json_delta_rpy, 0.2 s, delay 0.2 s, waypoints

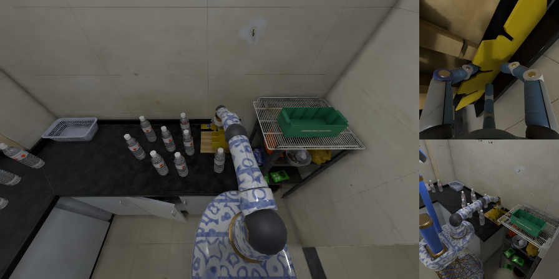R 792 80 42, 38 1 -92, 92 0 38, 46, tips 0 -31 147, 27 16 147, -27 16 147. Base. Head 0 52. Camera 16 151 849, 62 0 -78, 0 -100 0

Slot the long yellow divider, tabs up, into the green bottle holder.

{"arm": {"position": {"x": 15.0, "y": 0.0, "z": 10.0}, "rotation": {"roll": -0.1, "pitch": -6.4, "yaw": 0.1}, "thumb": {"thumb_x": 0.0, "thumb_y": -0.1, "thumb_z": 0.0}, "index": {"index_x": -0.3, "index_y": -0.1, "index_z": 0.0}, "middle": {"middle_x": 0.1, "middle_y": 0.0, "middle_z": 0.1}}, "base": {"forward": 0.0, "left": 0.7, "turn_left": 0.0}, "head": {"pan": -0.1, "tilt": -0.1}}
